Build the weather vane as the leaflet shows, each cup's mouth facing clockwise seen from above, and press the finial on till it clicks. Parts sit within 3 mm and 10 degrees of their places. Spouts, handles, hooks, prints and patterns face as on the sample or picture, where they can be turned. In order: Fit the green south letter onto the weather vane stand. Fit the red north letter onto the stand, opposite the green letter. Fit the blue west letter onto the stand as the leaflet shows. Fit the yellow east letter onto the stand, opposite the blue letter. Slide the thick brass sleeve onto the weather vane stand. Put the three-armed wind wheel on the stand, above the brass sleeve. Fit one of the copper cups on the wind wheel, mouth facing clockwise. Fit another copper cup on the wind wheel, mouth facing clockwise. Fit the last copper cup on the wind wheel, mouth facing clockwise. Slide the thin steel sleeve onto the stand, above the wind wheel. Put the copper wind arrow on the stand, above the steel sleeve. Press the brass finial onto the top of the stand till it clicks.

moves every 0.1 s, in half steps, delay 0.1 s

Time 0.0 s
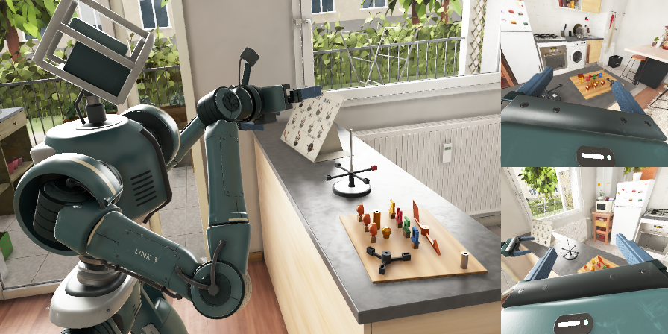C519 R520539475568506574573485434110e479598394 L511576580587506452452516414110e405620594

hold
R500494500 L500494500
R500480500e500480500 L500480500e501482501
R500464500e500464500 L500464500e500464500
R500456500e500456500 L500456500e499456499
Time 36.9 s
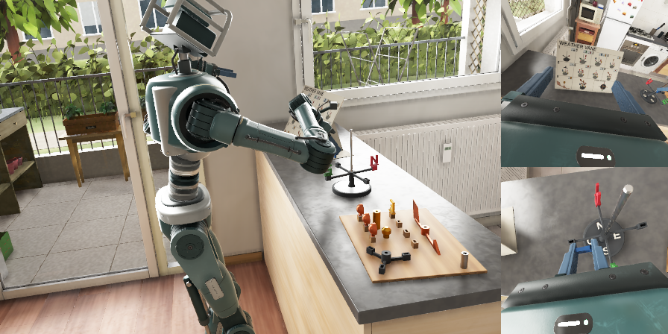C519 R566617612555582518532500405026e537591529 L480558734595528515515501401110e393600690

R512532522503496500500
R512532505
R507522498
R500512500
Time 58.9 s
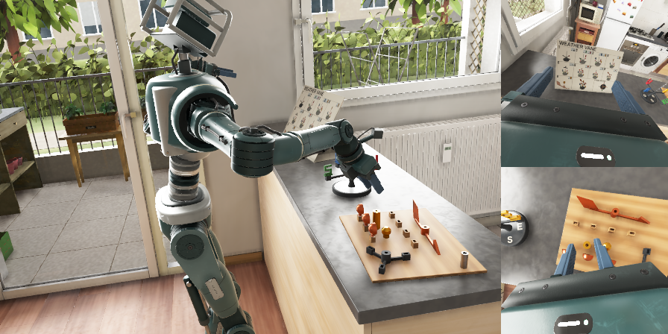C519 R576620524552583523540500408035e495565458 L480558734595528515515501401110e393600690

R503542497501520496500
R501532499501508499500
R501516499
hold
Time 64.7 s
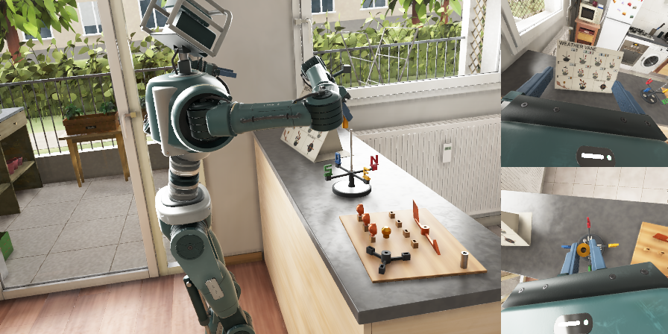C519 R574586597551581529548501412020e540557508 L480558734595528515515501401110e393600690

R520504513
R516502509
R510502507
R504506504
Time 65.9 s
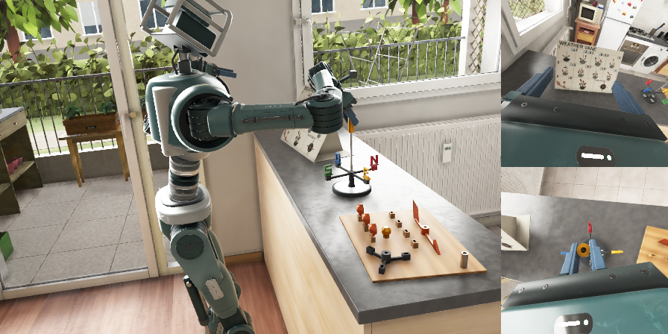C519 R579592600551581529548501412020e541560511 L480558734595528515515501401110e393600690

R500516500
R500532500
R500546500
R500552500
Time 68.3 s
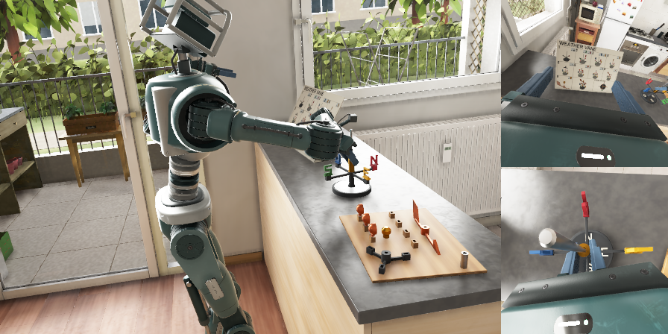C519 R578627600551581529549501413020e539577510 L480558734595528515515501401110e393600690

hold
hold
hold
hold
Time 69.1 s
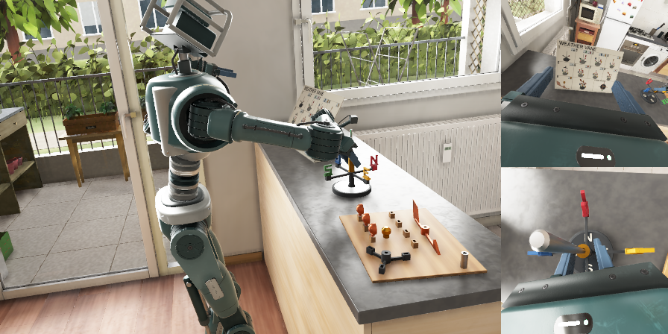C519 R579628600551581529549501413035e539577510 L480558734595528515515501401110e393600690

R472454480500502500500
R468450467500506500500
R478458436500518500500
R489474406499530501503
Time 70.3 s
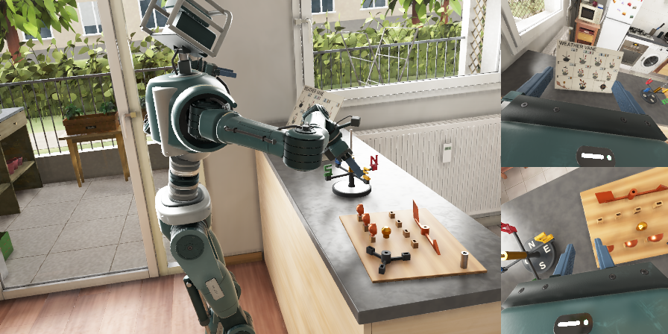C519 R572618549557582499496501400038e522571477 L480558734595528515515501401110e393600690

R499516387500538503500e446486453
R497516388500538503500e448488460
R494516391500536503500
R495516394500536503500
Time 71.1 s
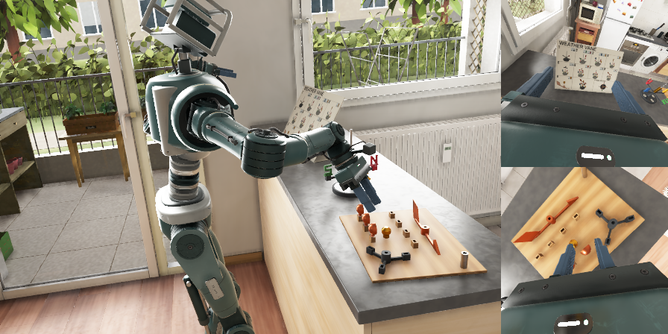C519 R571624502545584471445501416038e499566460 L480558734595528515515501401110e393600690

R495526417499530501500
R496530428500526500500
R498530455500516500500
R499526483
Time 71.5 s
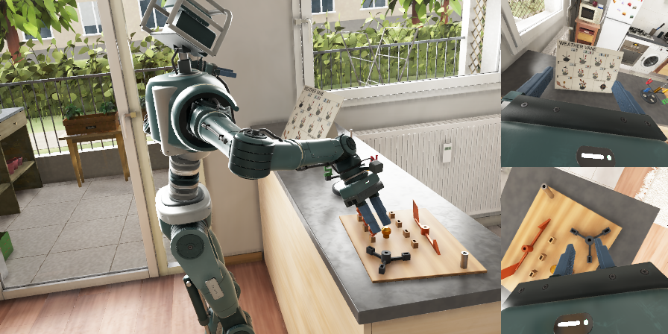C519 R570630484537585462428500431038e494565458 L480558734595528515515501401110e393600690

R500516497
R500506500500500500500
hold
hold
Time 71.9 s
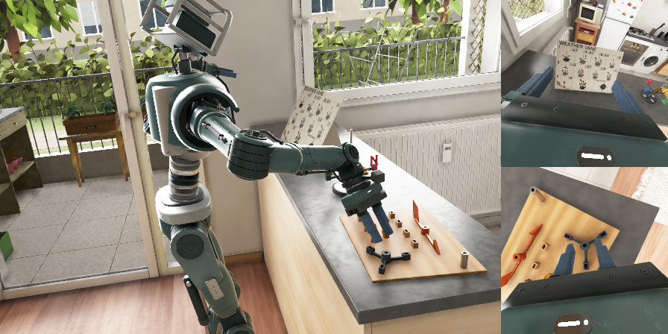C519 R570634482536585461426500432038e494566458 L480558734595528515515501401110e393600690

hold
R501512501
R504526501
R507534501
R507534498
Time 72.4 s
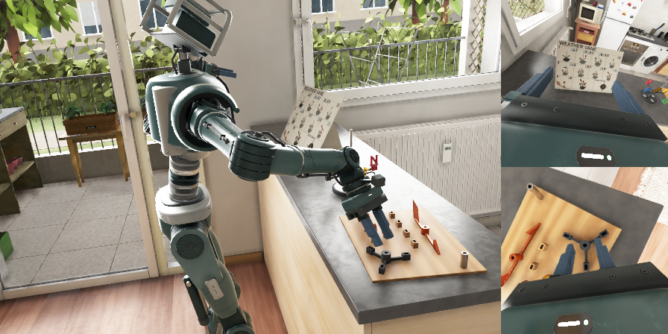C519 R570637482536585461426500432038e495566458 L480558734595528515515501401110e393600690

R504532498
R504528498
R506526497
R504522496
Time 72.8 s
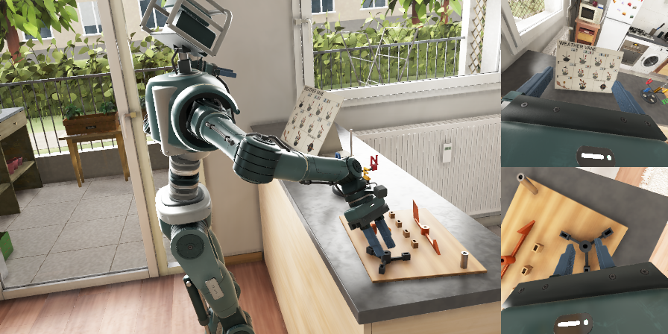C519 R571644482536585461426500432038e497568459 L480558734595528515515501401110e393600690

R501512499
hold
hold
R500500500500500500462
hold
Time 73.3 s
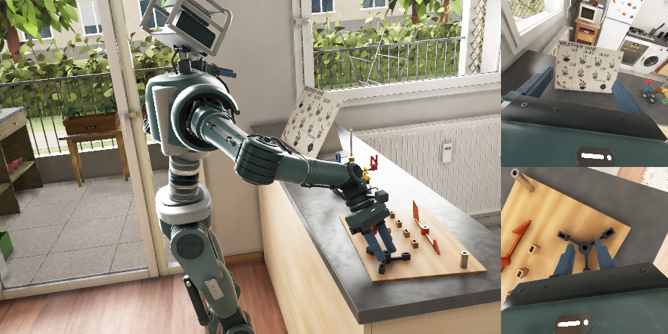C519 R572646481536585461426500432038e498569460 L480558734595528515515501401110e393600690

hold
hold
hold
hold
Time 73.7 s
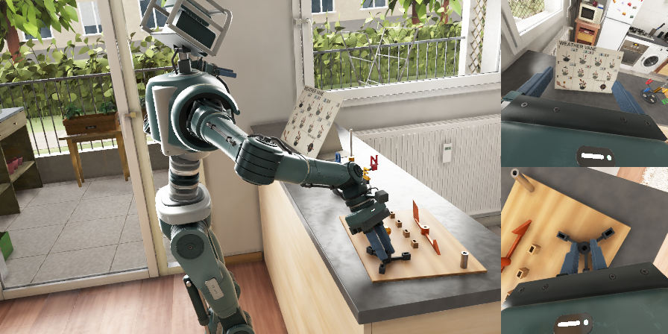C519 R572646481536585461426500432022e498569460 L480558734595528515515501401110e393600690

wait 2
R500484503
R500468511500498500500
R498450531500492500500
R499440551500486500500
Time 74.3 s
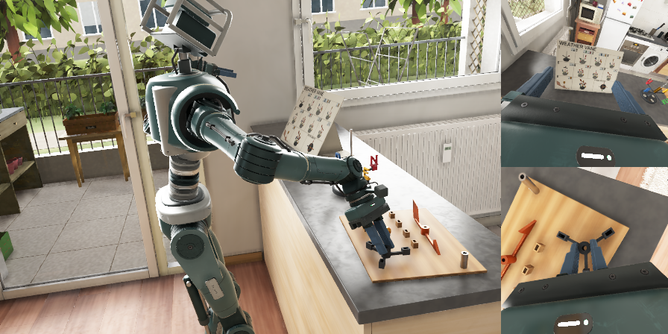C519 R572643482536585461427500432022e498569460 L480558734595528515515501401110e393600690

R500432568500484500500
R500428576500482500500
R500432582500482500500e529494513
R501438588500482500500e540490518
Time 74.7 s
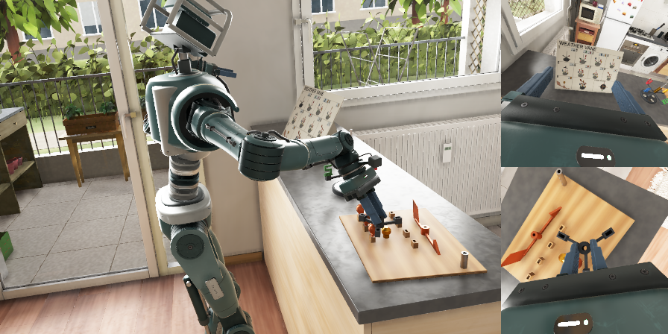C519 R572627497541585466436500423022e499567460 L480558734595528515515501401110e393600690

R499444592500480500500e546496527
R501448593500480500500e549500529
R499454595500482500500
R499456598499482499500
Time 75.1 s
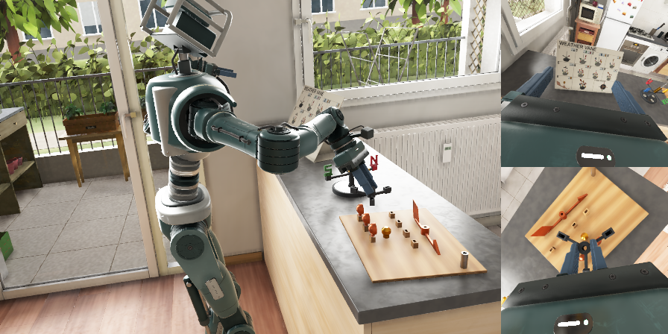C519 R572615517545585472448500415022e509566466 L480558734595528515515501401110e393600690

R500456600500482500500
R500460600500482500500
R500462600500480500500
R500464600501480499500
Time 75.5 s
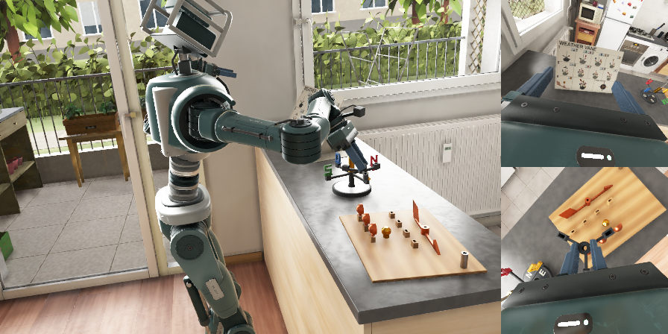C519 R571607538549585478460500409022e522566477 L480558734595528515515501401110e393600690

R501462599501482499500
R499464598500482500500e548478575
R498464596500482500500e541458571 Le499498499
R498466593500482500500e534456569
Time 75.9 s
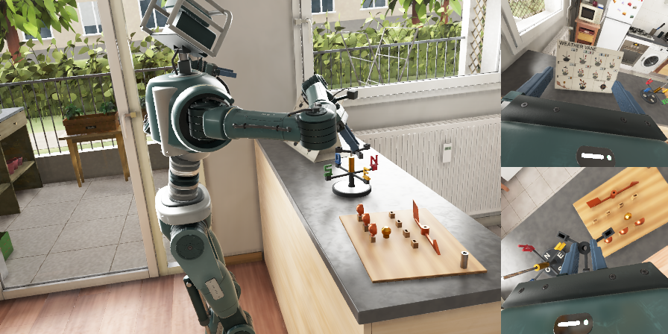C519 R571600557551585485471500404022e533564492 L480558734595528515515501401110e393600690

R499466592500484500500e528456570
R499468592501484499500e522456570
R498468591501484499500e518466571
R498470588500484500500e515478572
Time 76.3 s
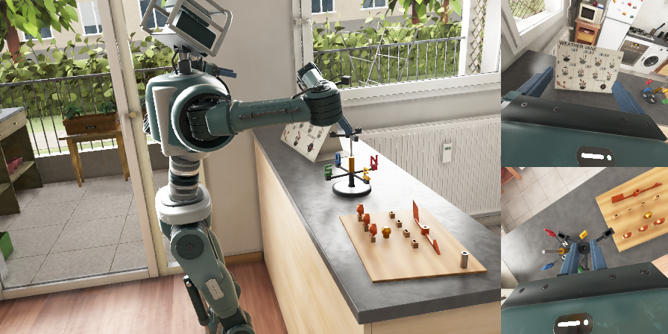C519 R571592579553584492484501401022e539554507 L480558734595528515515501401110e393600690

R499472584500484500500e511482568
R500476576500486500500
R506490555501490499500
R513506533501494499500
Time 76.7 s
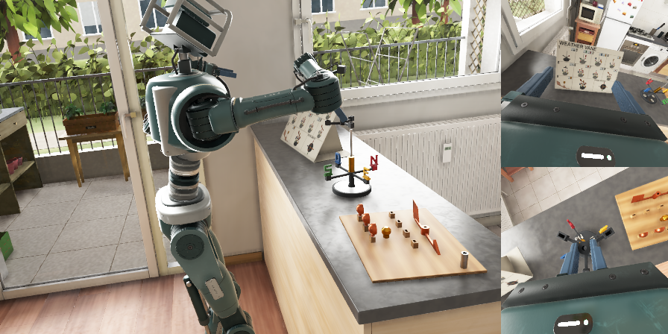C519 R571586596553585497495500400022e542549522 L480558734595528515515501401110e393600690

R513516512
R507518504500498500500
hold
R499504499
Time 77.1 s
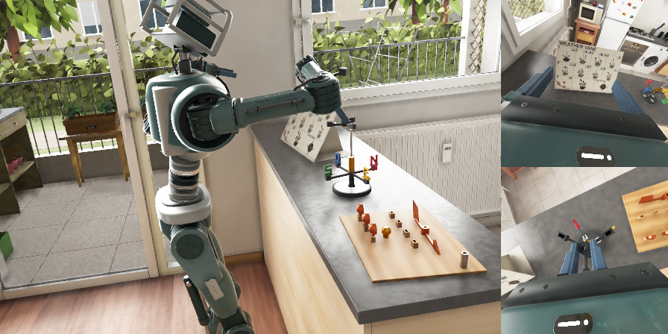C519 R573590599554584499497501400022e542551525 L480558734595528515515501401110e393600690

hold
hold
hold
R513504501
R524506500
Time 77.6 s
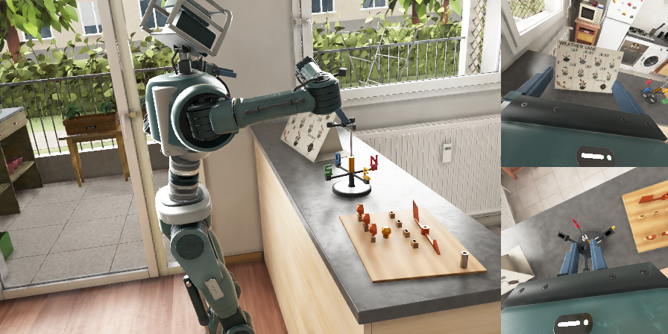C519 R572590599554584499497501400022e542551525 L480558734595528515515501401110e393600690

R525506499
R520506499
R510508498
R503510500
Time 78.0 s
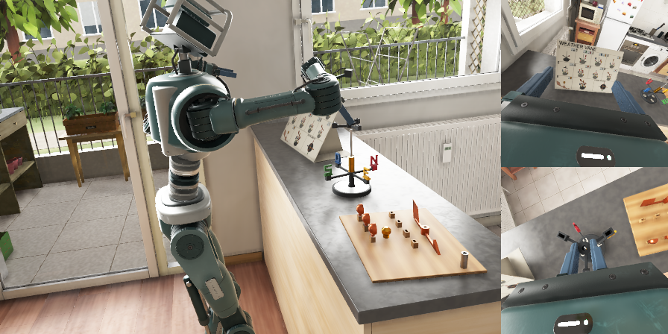C519 R577591599554584499497500400022e543552525 L480558734595528515515501401110e393600690

R500510500
R500512500
R500512500
R500512500
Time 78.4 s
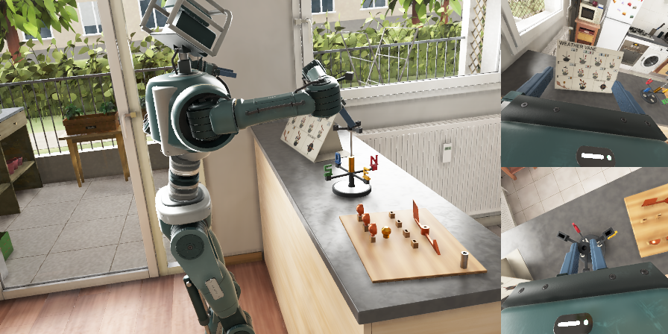C519 R578593599554584499497501400022e543553525 L480558734595528515515501401110e393600690

R500508500
hold
hold
hold
R500514500
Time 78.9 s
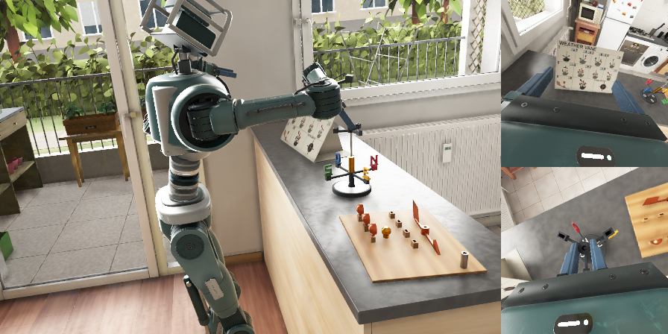C519 R578595599554584499497501400022e543554525 L480558734595528515515501401110e393600690

R500530500
R500544500
R500550500
R500556500
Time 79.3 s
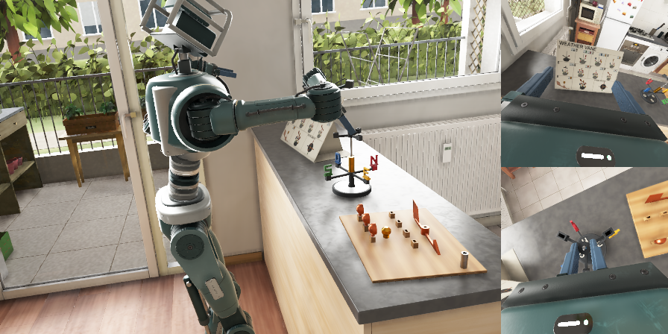C519 R578601599554584499497501400022e543557525 L480558734595528515515501401110e393600690

R500558500
R501552501
R500546500
R500532500
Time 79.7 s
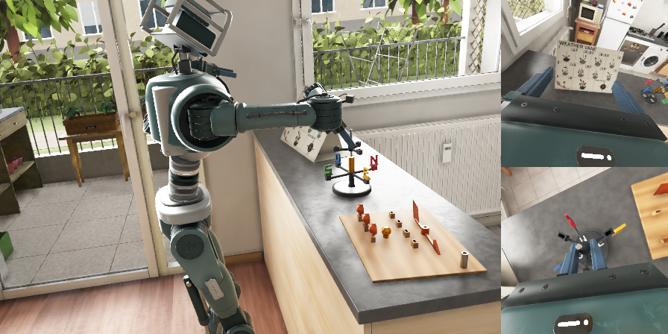C519 R577613599554584499497500400022e543563525 L480558734595528515515501401110e393600690

R501522499
R500510500
hold
hold
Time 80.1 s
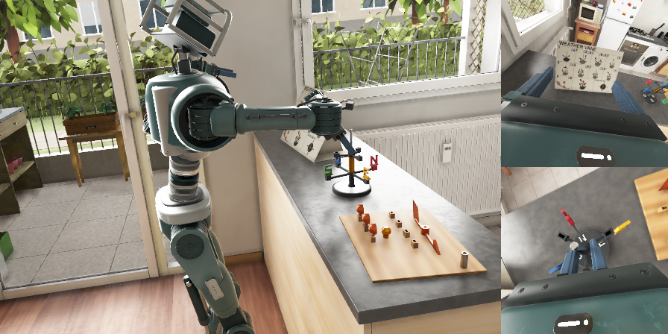C519 R577617599554584499497501400022e543565525 L480558734595528515515501401110e393600690

R500508500501500501515
hold
hold
hold
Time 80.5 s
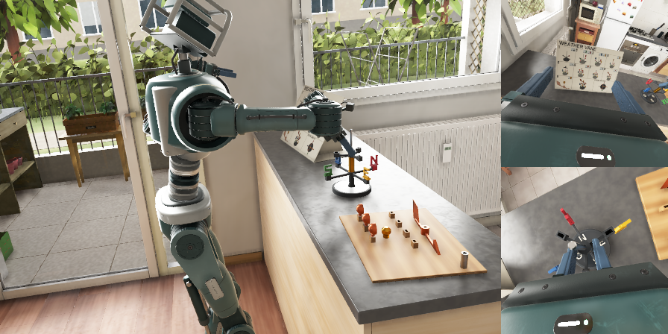C519 R577618599554584500497501400035e543566525 L480558734595528515515501401110e393600690

R500498500
hold
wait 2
R492486500
R480470501
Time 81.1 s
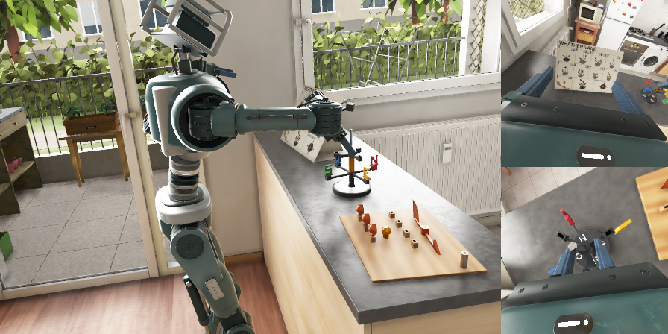C519 R578618599554584500497501400037e543566525 L480558734595528515515501401110e393600690

R470454497500498500500
R466450490500492503500e498468482 Le500502500
R475462477499482507500
R486482462499472510500
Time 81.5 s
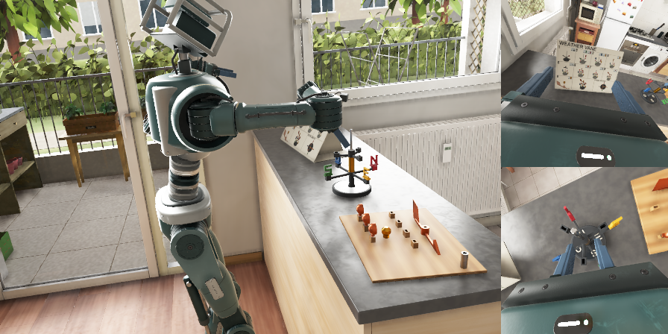C519 R571608598553585502501502400037e543561522 L480558734595528515515501401110e393600690

R494498454499466513500
R498506452498464514500
R498510455495464514500
R498512455496464513495
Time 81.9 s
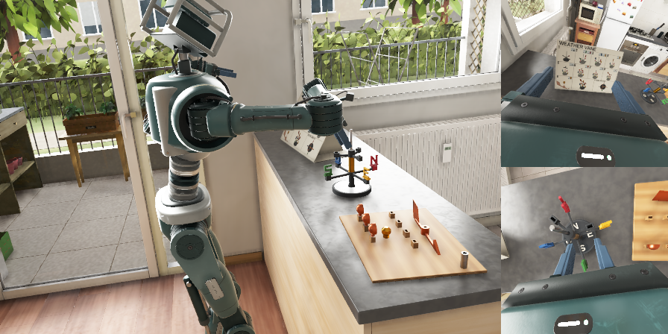C519 R570607589545589512522501403037e540560508 L480558734595528515515501401110e393600690

R497514453496464513500
R497516453493464513500
R497518453492464512500
R497518453493464510500
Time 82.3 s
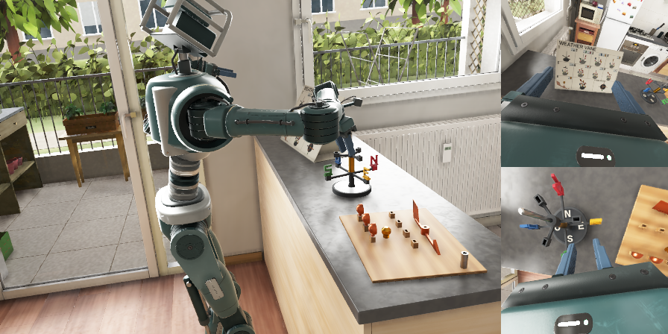C519 R570611578531593519550501413032e535562496 L480558734595528515515501401110e393600690

R497518451493464510500
R497518451490464510500
R498518452490464510500
R498518452490464510500
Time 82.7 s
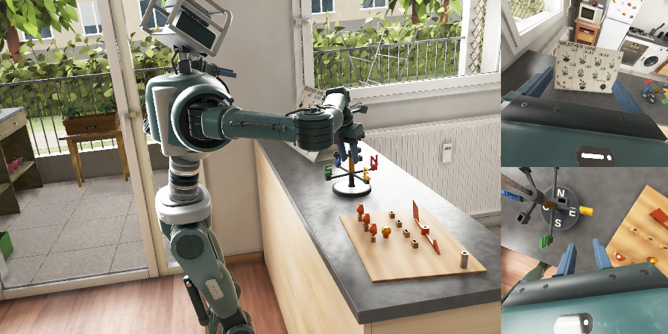C519 R569614569521596520568501427032e531563488 L480558734595528515515501401110e393600690

R498518452489464509500
R498518449489464506500
R498518449489464506500
R498520449489464506500
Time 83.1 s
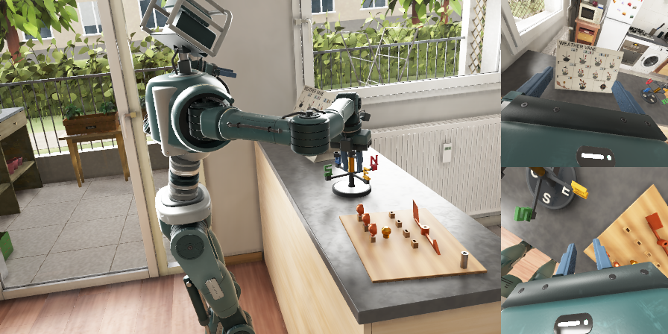C519 R569618557509598516587500450032e528564483 L480558734595528515515501401110e393600690

R500520450487464505500e491498489
R501520452487464505500e493494490
R501522452487464505500
R501524452487466502500
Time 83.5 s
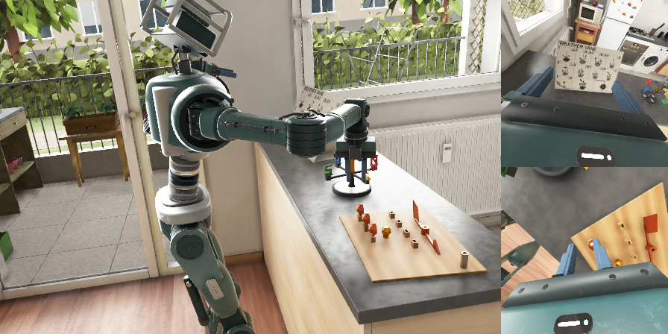C519 R569623547502600509597500475032e525564480 L480558734595528515515501401110e393600690

R500528453489466500500
R500532459489470500500
R500532473493480502500
R501528487496490502500
